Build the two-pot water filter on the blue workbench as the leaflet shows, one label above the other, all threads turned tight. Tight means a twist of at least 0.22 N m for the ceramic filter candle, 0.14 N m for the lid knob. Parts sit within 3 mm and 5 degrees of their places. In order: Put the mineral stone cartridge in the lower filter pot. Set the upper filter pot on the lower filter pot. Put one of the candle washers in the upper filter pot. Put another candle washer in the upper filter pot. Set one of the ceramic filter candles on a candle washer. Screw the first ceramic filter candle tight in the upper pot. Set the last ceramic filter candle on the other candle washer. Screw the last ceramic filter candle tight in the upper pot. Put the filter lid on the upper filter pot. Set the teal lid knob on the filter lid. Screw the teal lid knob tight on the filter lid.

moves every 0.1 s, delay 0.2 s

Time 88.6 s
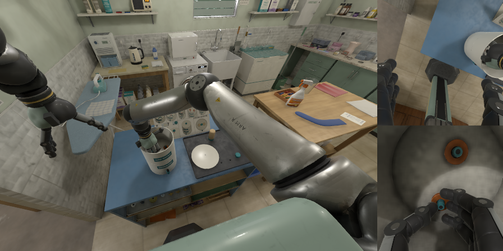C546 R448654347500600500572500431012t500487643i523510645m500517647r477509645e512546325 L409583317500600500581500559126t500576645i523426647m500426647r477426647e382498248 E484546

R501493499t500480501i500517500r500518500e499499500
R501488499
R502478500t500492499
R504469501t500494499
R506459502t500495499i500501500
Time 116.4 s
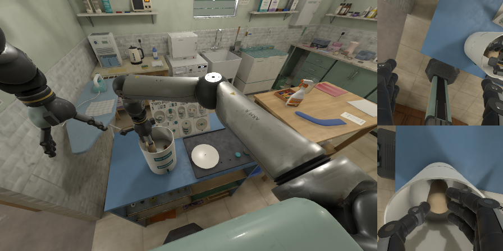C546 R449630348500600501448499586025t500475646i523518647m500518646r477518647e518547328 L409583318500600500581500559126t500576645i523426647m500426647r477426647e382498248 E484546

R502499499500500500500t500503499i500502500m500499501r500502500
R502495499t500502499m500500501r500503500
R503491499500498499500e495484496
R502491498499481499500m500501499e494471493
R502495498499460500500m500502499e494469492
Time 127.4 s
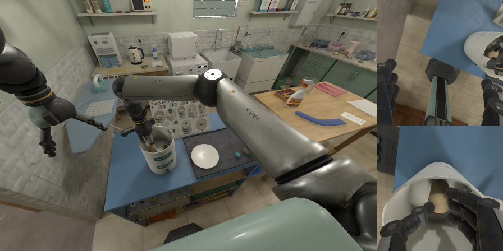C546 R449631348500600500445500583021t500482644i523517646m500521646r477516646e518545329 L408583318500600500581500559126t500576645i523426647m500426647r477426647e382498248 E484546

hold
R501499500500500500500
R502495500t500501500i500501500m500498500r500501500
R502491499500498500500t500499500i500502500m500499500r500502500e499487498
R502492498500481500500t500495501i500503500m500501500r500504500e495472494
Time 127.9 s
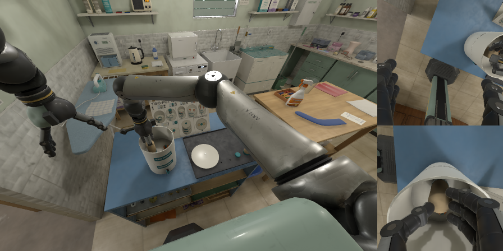C546 R449631348500600500454500589020t500482644i523517646m500520646r477516646e518546329 L408583318500600500581500559126t500576645i523426647m500426647r477426647e382498248 E484546

R501495498500459500500e495473493
R502497498500448500500i500501501e494483494
R502499499499445500500
R502499500499445500500
R502499500500446500500e494485493
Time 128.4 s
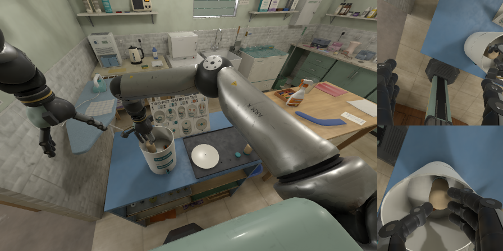C546 R449628348500600500416500554023t500479645i523520646m500519646r477520646e518535326 L408583317500600500581500559126t500576645i523426647m500426647r477426647e382498248 E484546

R502499500500446500500
R502499499500446500500
R501499499500445500500
R501499499500446500500
R502499499500445500500e496497497
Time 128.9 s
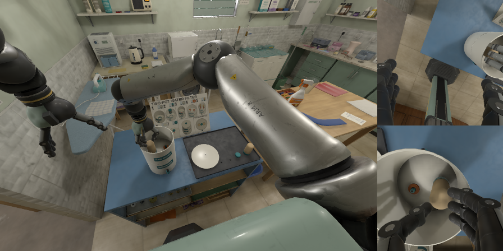C546 R449628348500600500411500455024t500478645i523520647m500520646r477520646e516527323 L408583317500600500581500559126t500576645i523426647m500426647r477426647e382498248 E484546

R502499499500445499500e497502499
R502499499500446499500e496503499
R501499499499445500500e498502499
R501499499499446500500e499503500
R502499499500446500500e498502500
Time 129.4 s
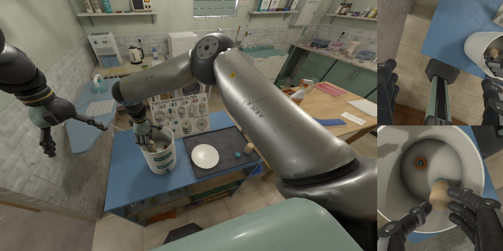C546 R449628348501600500494500400024t500478645i523520647m500520646r477520646e515525321 L408583317500600500581500559126t500576645i523426647m500426647r477426647e382498248 E484546

R502499499500445500500e499501500
R502499499500445500500e498502500
R502500499500446500500e497503500
R501500499500445500500e497502499
R501499499500444500500e498503500
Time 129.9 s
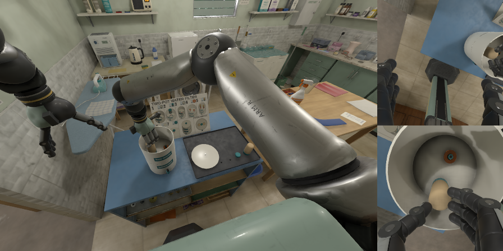C546 R449628348500600500583500444024t500478645i523520647m500520646r477520646e515525322 L408583317500600500581500559126t500576645i523426647m500426647r477426647e382498248 E484546

R502499499500445499500e497502499
R502499499500445499500e497502499
R501499499500445500500e499502500
R502501499499445500500
R502503499499447500500
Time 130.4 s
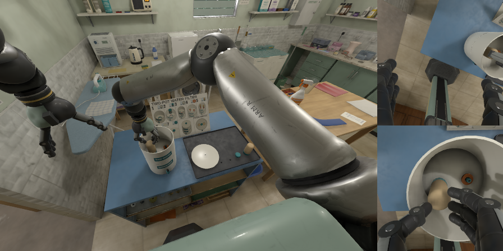C546 R449628348501600500590499544024t500478645i523520647m500520646r477520646e515525321 L408583317500600500581500559126t500576645i523426647m500426647r477426647e382498248 E484546

R501502499500464500500
R501500499500486500500
R502499499
R502500499500500500500
Rt500501500i500498499r500499500
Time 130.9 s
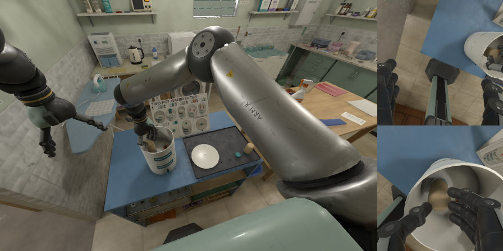C546 R449629348500600500536500593024t500478645i523520647m500520646r477520646e513522319 L408583317500600500581500559126t500576645i523426647m500426647r477426647e382498248 E484546

R502501499500506500500r500499500
R502503499500515501500t500506499i500496499m500498500r500497500
R501504499501527501500t500501500i500499500r500498500
R502504499501538500500t500504499i500498500r500498500
R502504499500543500500t500499500i500501500r500499500
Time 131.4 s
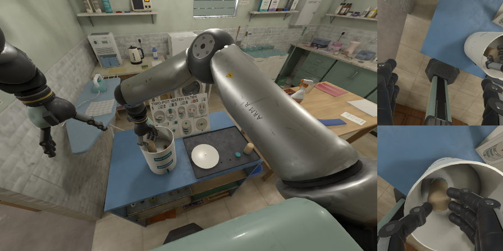C546 R449630348500600500546500589022t500480645i523518646m500519646r477519646e514523320 L408583317500600500581500559126t500576645i523426647m500426647r477426647e382498248 E484546

R502505499500544500500t500499501
R502504500500545500500
R501504499500545500500t500499501m500499501r500501500
R501504499500545500500
R502504499500545500500t500498501
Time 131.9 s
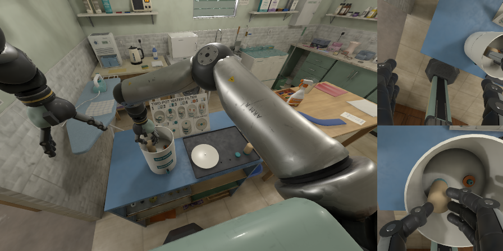C546 R449631348500600500595500530020t500481644i523518646m500519646r477517646e516530324 L408583318500600500581500559126t500576645i523426647m500426647r477426647e382498248 E484546

R502504500501545500500
R502504500501545500500m500497500
R502504499500543500500
R502504499500529500500t500499501m500495499
R502503499500512500500t500500501
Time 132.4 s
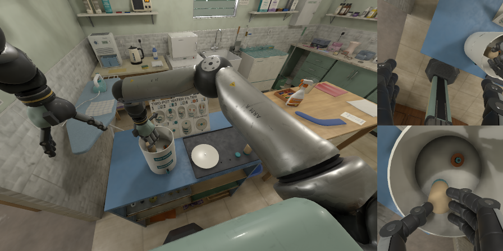C546 R449631348500600500586500448023t500480645i523518646m500521647r477518646e517537327 L408583318500600500581500559126t500576645i523426647m500426647r477426647e382498248 E484546

Rm500493498
R501499499500498500500t500502500
Rm500492498
hold
Rt500503499m500492497
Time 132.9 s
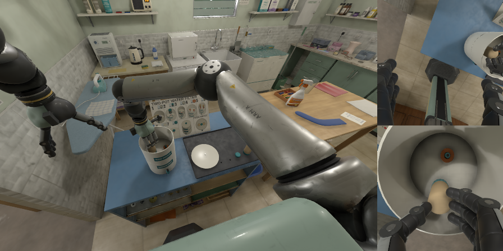C546 R449631348500600500570500429025t500478646i523518646m500521648r477518646e517539327 L408583318500600500581500559126t500576645i523426647m500426647r477426647e382498248 E484546

Rt500504499m500491497
R501498499t500501499i500502500m500493497r500502500
R501493500t500501499
R502493500500490500500e498487496
R502498500500473500500m500499499e497485495
R502501499500470500500t500499500m500504501
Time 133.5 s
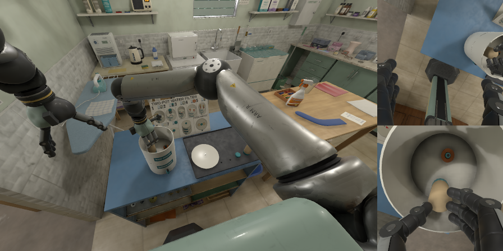C546 R449629348500600500572500430019t500479645i523520646m500515645r477520646e517538327 L408583317500600500581500559126t500576645i523426647m500426647r477426647e382498248 E484546

R502501498500484500500m500505502
Rm500505502
hold
hold
R501501499t500501500i500501500m500499500
R501504499t500505499i500499500m500497499r500498500
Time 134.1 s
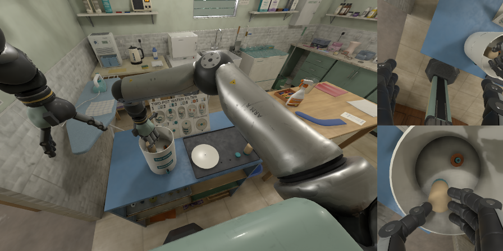C546 R449630348500600500590500456024t500479645i523520646m500520647r477520646e517534325 L408583317500600500581500559126t500576645i523426647m500426647r477426647e382498248 E484546

R502506499t500501500m500498500r500499500
R502506499t500502499i500500501
R501508499t500505499i500499500m500497500r500498500
R501509499t500505498
R501510499
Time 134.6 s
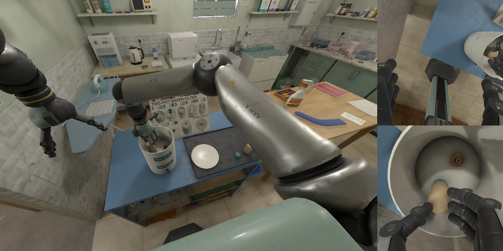C546 R449631348500600500590500455022t500480645i523520646m500519646r477519646e516535326 L408583318500600500581500559126t500576645i523426647m500426647r477426647e382498248 E484546

hold
R502511499
hold
hold
hold
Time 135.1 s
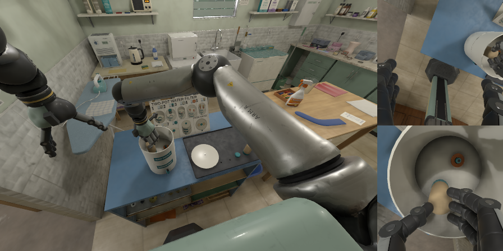C546 R449632349500600500590500456023t500481644i523519646m500521645r477517646e515535326 L408583318500600500581500559126t500576645i523426647m500426647r477426647e382498249 E484546

R502510499500502501500
R502511498500506501500
R502511498500508500500
R502510498500509500500
R502510498500509500500
R502511499500510501500
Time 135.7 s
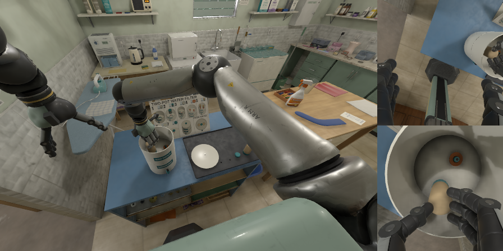C546 R449632349500600500585500448024t500481644i523519646m500522646r477517646e516536326 L408583318500600500581500559126t500576645i523426647m500426647r477426647e382498249 E484546

R503510498500509500500
R503510498500506500500
R503510499499504500500
R503511499499504500500
hold
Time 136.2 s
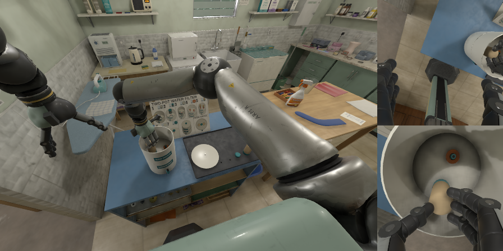C546 R449632349499600501578501437025t500482643i523519646m500524647r477517646e516537327 L408583318500600500581500559126t500576645i523426647m500426647r477426647e382498249 E484546

R503511498500504499500
R503511498500504499500
R503511498499504500500
R503512498499504500500
R503512498500504500500
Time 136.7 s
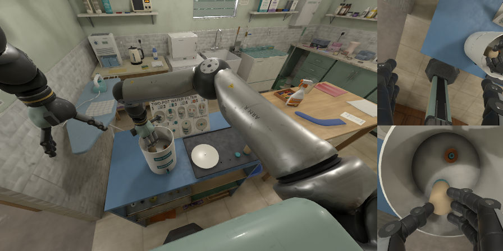C546 R448632349500600501574501433025t500482643i523519646m500524647r477517646e516537327 L408583318500600500581500559126t500576645i523426647m500426647r477426647e382498249 E484546

R503511498500504499500
R503511499499504499500
R503511499499504500500
R501500500500500500500
hold
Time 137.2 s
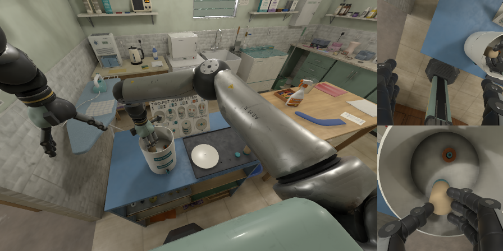C546 R448632349500600500570501429025t500482643i523519646m500524647r477517646e516538327 L408583318500600500581500559126t500576645i523426647m500426647r477426647e382498249 E484546

hold
hold
Rt500502500
Rm500493499
R501500499t500501500m500497500
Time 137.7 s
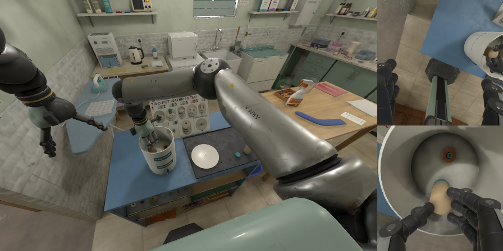C546 R449632349500600500571500429025t500482643i523519646m500524648r477517646e516537326 L408583318500600500581500559126t500576645i523426647m500426647r477426647e382498248 E484546

R501496499t500500499m500501500e498495498
R501490499t500499500i500501500r500501500e497488496
R501484499i500502500m500501500r500502500e498487496
R502478499t500495501i500504500m500503499r500506500e500487496
R504474498t500491501i500507500m500505499r500509500
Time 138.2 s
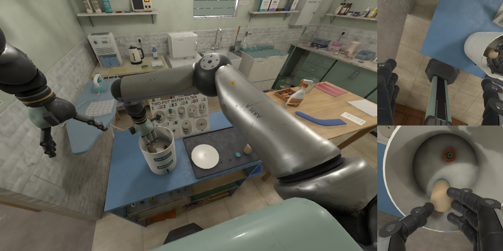C546 R449629348500600500570500429026t500482643i523519646m500525648r477518646e517535325 L408583317500600500581500559126t500576645i523426647m500426647r477426647e382498248 E484546

R516471500500503500500t500487501i500510500m500508499r500511500e513478499
R532473503500507500500t500486501i500512500m500509500r500512500e528475505
R548487506499511500500t500487501i500511500m500509500r500511500e543486513
R558505507499513500500m500505500e551500517
R561515508500513500500e552508516
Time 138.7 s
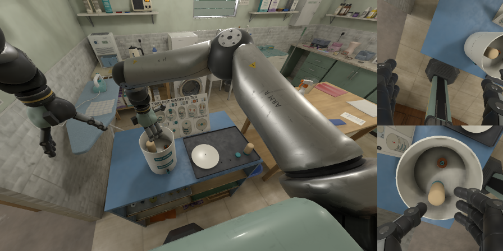C546 R458616350500600501565501424048t500469645i523531646m500534647r477531646e525524326 L409583318500600500581500559126t500576645i523426647m500426647r477426647e382498248 E484546

R560517507500513500500e551509512
R559517506499513500500
R558516505499513500500
R559516506500514500500
R560517506500514500500
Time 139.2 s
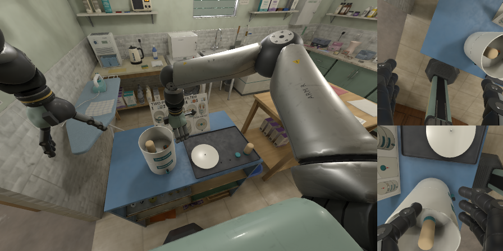C546 R489623354499600500544500410057t500462645i523536646m500537647r477537646e554525333 L408583317500600500581500559126t500576645i523426647m500426647r477426647e381498247 E484546

R559516506500513500500e544511495
R559516507500513499500e543510492
R558516507500513499500e542510489
R559517506500513500500e542516487
R559516506500513500500
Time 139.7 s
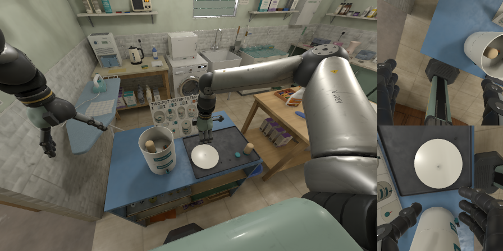C546 R521633358500600500520500402058t500462645i523536646m500537647r477537646e582532330 L408583317500600500581500559126t500576645i523426647m500426647r477426647e381498248 E484546

R559516506500514500500
R558516507500514500500
R558516506500513499500
R558516506500513499500
R557516507500513500500e523510482
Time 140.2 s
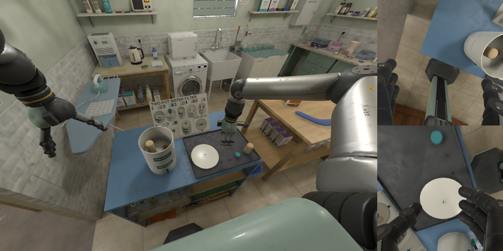C546 R554642362499600500494500400058t500462645i523536646m500537647r477537646e605540321 L408583317500600500581500559126t500576645i523426647m500426647r477426647e381498248 E484546

R558516507500513500500
R557515507501513500500e519515483
R554514505501513499500e516515485
R549513504500512499500
R536509504500509500500
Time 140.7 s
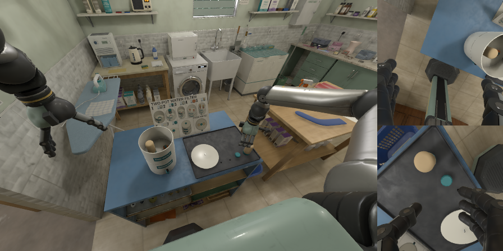C546 R586652367499600500469500405058t500462645i523536646m500537647r477537646e619547309 L408583318500600500581500559126t500576645i523426647m500426647r477426647e381498248 E484546

R521505502501505500500
R510502501501502499500
hold
hold
hold
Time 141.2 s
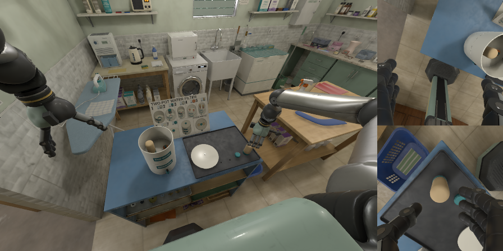C546 R600656369499600500458500409058t500462645i523536646m500537647r477537646e623550305 L408583318500600500581500559126t500576645i523426647m500426647r477426647e381498248 E484546

hold
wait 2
R497498498
hold
hold
R499499499
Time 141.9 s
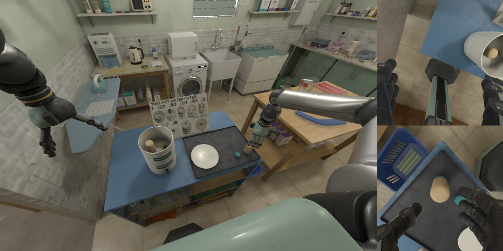C546 R600656368500600500458500409058t500462645i523536646m500537647r477537646e623550306 L408583318500600500581500559126t500576645i523426647m500426647r477426647e381498248 E484546

hold
R500500499
R501510500
R503521502e493511509
R502524501e493512509
R501521499e494509508
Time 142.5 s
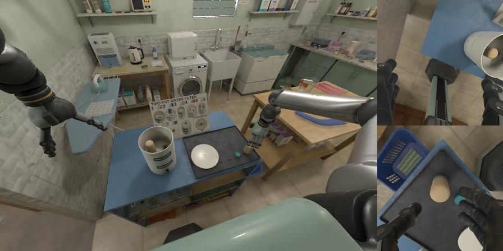C546 R600657369500600500458500409058t500462645i523536646m500537647r477537646e622551306 L408583318500600500581500559126t500576645i523426647m500426647r477426647e381498248 E484546

R500516499500500500500e494509506
R499510499e495506505
R500505498
hold
hold
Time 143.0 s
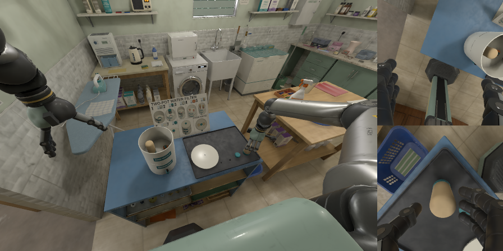C546 R601669369500600500458499409058t500462645i523536646m500537647r477537646e619556309 L408583317500600500581500559126t500576645i523426647m500426647r477426647e381498248 E484546

hold
Rt500503500i500497500m500497500r500497500
Rt500507500i500494500m500493500r500493500
Rt500510500i500490500m500490500r500490500
R499499498t500512500i500489500m500489500r500489500
Rt500512500i500488500m500500499r500489500
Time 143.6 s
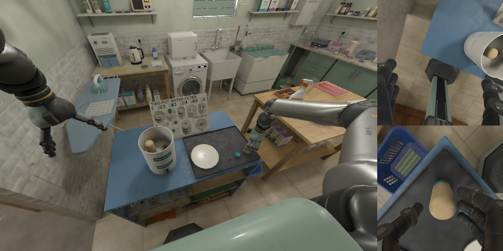C546 R601669369500600500458500409050t500466645i523533646m500533647r477533646e619556309 L408583318500600500581500559126t500576645i523426647m500426647r477426647e381498248 E484546

Rt500502499i500501500m500499499r500500499
Rt500510496i500498499m500491498r500497499
Rt500520491i500493497m500482496r500492497
Rt500527488i500487496m500479495r500487496
Rm500478494
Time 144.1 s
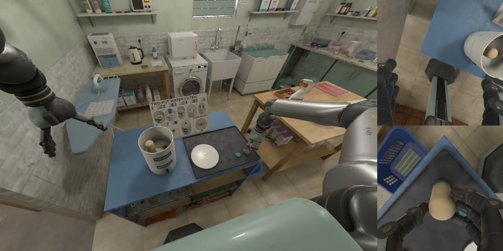C546 R601669369500600500458500409038t500475644i523524646m500530647r477523646e619556309 L408583318500600500581500559126t500576645i523426647m500426647r477426647e381498248 E484546

Rt500526488i500491497m500473492r500487496
Rt500526489i500492498m500472492r500486496
R500497499
R500495499r500487496
R499492499
R499488498t500522491i500496498m500476493r500490497
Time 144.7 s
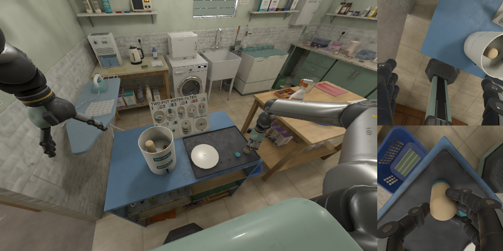C546 R601669369500600500458500409036t500477643i523517644m500531647r477520645e619556309 L408583317500600500581500559126t500576645i523426647m500426647r477426647e381498248 E484546

R498482498500502500500t500518494i500498499m500478494r500493498
R496476498500504500500t500519493i500497499m500477494r500492497
R486473498500508499500t500523491i500495498m500475493r500490496
R469471496500512499500t500526489i500493498m500474492r500488496
R455470495500513500500t500527488m500473492r500488496
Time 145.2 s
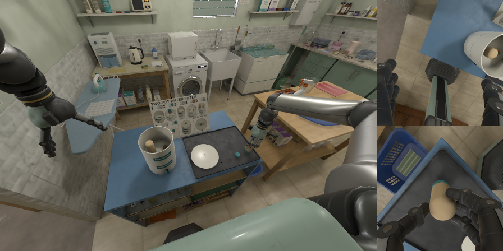C546 R599660369500600500454500411036t500477644i523517644m500530647r477520645e621554307 L408583317500600500581500559126t500576645i523426647m500426647r477426647e381498248 E484546

R448471495500514500500i500493498
R445471495500515500500e483488517
R446472494500515500500e480487519
R446471494500515500500e475482521
R446471493500515500500e470475522
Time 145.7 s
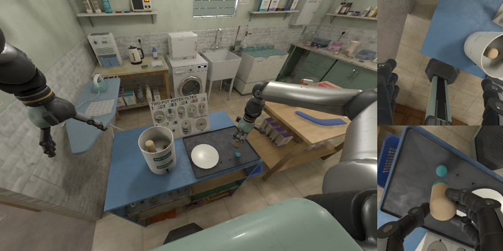C546 R574645367500600501432501426036t500477644i523517644m500530647r477520645e617549311 L408583318500600500581500559126t500576645i523426647m500426647r477426647e381498248 E484546

R445471494500515500500e467473521
R445471494500515500500e463472520
R447472494500515501500e462476518
R447471494500514501500e460474515
R447472494500514500500e458474513
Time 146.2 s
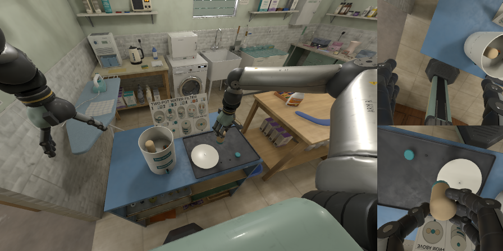C546 R544630364501600501414501448036t500477644i523517644m500530647r477520645e602536322 L408583317500600500581500559126t500576645i523426647m500426647r477426647e381498248 E484546

R446471494500515500500e453474511
R446471494500515501500e454477508
R447471494500515501500e453477504
R447471494500515500500e451479502
R447471495500515500500e450481499
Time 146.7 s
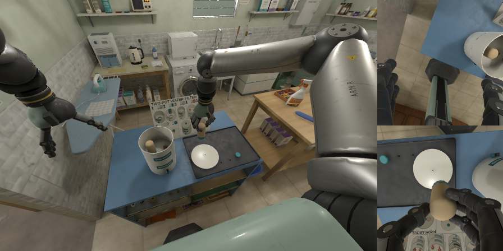C546 R515615362500600500404501474036t500477644i523517644m500530647r477520645e580522328 L408583317500600500581500559126t500576645i523426647m500426647r477426647e381498248 E484546

R446471494500515501500e449481495
R448472494500514501500e449482491
R448473494501515500500e446484488
R447474494501516500500e445490487
R452486495501516501500t500526489i500493497e450496487
